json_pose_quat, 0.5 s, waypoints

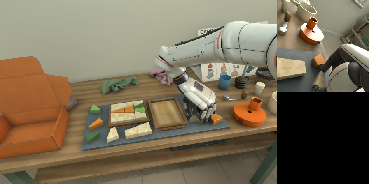R 469 112 40, 1 0 -100, -44 -90 0, 26, tips 22 33 177, 22 99 178, 9 61 102, -14 57 91, -30 55 82. Base. Camera -57 293 571, 80 10 -59, 6 -99 -8
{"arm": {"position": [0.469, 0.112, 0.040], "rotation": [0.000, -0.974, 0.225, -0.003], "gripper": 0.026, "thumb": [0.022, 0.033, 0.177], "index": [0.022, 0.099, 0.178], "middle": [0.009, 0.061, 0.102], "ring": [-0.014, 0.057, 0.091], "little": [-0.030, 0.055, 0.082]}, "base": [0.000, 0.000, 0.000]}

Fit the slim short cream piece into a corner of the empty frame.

{"arm": {"position": [0.474, 0.122, 0.072], "rotation": [0.000, -0.987, 0.162, -0.002], "gripper": 0.011, "thumb": [0.022, 0.040, 0.176], "index": [0.022, 0.093, 0.177], "middle": [0.009, 0.061, 0.094], "ring": [-0.014, 0.058, 0.083], "little": [-0.030, 0.057, 0.076]}}
